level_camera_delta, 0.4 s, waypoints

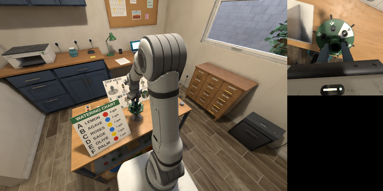R -62 545 508, 0 100 1, 62 0 78, 30. Base. Camera 743, 0 68 73, 100 0 0

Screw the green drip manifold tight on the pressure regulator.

R500499500500598501495 B500500500
